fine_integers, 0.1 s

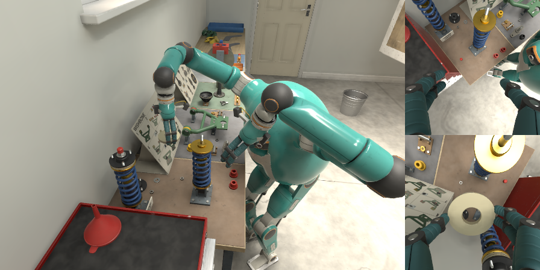R 509 -86 328, 1 0 -100, 16 99 0, 78, tips 0 -50 145, 12 45 146, -12 45 147. L 380 211 410, 10 -36 -93, -97 -26 0, 100, tips 0 60 145, 12 -57 147, -12 -57 147. Base. Camera 741 686 895, -36 -73 -58, -90 44 0
50858,-8582,32758,2536,31225,27,7783,0,-5002,14548,1152,4511,14645,-1151,4471,14666,38047,21065,41033,22807,-17485,4424,9982,0,5958,14537,1151,-5725,14701,-1152,-5743,14686,0,0,0

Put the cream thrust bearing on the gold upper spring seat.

49585,-6837,37862,2043,31309,-11,6257,0,-2412,14287,1151,2381,14426,-1151,2323,14453,38030,21079,41049,22804,-17482,4428,10043,0,5975,14534,1151,-5736,14696,-1152,-5780,14681,-14,4,-1
